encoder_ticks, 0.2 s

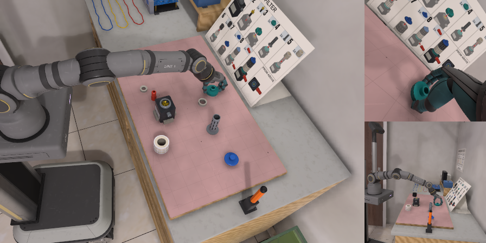R joints 4 68 33 51 -46 32 20, 697 136 29, 0 0 -100, 98 21 0, 44, tips 13 9 105, 18 67 105, 3 66 106. Torso joints 573. Camera 420 -524 856, 14 53 -84, 99 -13 9
2096,2822,2425,2632,1525,2413,2271,44,13,9,105,18,67,105,3,66,106,573

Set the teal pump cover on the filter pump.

2096,2823,2425,2632,1525,2413,2271,28,13,23,103,18,58,104,3,63,105,573
